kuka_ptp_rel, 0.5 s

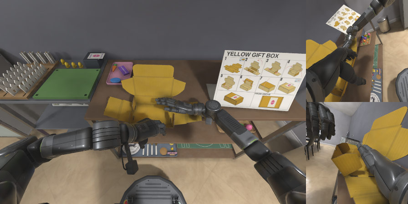R joints 30 35 -40 80 123 -57 -66, 438 -75 841, -14 69 -71, 40 69 60, 29, tips 55 104 74, 27 143 97, 4 153 102, -17 144 98, -40 122 85. L joints 41 38 -66 141 33 -70 30, 281 1 912, 10 -15 -98, -52 83 -18, 85, tips 15 3 124, 21 -97 126, 4 -96 126, -12 -97 122, -28 -95 107. Torso joints 309. Base. Head 0 49. Camera 80 1 1395, 64 0 -77, 1 -100 0

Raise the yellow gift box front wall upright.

R: GRIP(29.4)
L: PTP_REL {A1 -20.29, A2 -9.01, A3 -5.72, A4 -7.73, A5 -40.90, A6 3.70, A7 13.26}
L: GRIP(84.8)
